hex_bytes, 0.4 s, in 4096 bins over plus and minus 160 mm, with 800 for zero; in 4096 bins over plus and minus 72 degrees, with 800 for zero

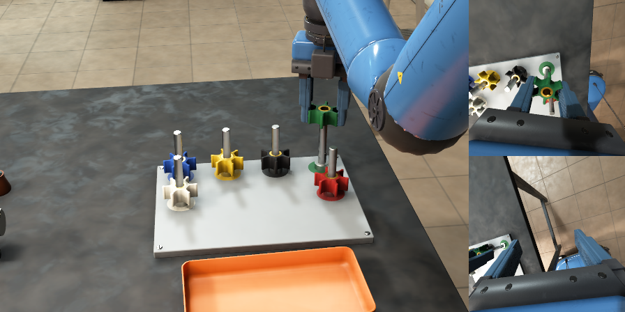R 355 400 902, -18 94 29, 98 20 -5, 94. L 125 463 887, 0 100 0, 97 0 -26, 44. Camera 571, -1 52 86, 100 3 0

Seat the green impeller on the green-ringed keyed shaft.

8008008008008008000007FB7FD878800800800A38
